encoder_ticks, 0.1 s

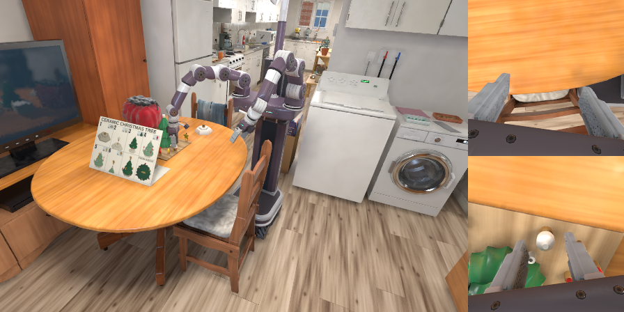R joints 30 71 3 74 0 32 33, 481 -428 63, -1 1 -100, 88 47 -1, 50. L joints -8 28 31 83 42 41 56, 486 32 237, 2 -44 -90, -99 14 -9, 94. Torso joints 777. Base. Camera 1571 571 822, -77 -40 -50, -49 87 6
2384,2861,2083,2888,2046,2417,2421,50,1960,2368,2406,2987,2525,2512,2680,94,777,0,0,2048

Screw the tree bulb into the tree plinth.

2384,2891,2086,2865,2045,2403,2421,50,1960,2367,2406,2988,2525,2512,2679,94,777,0,0,2048
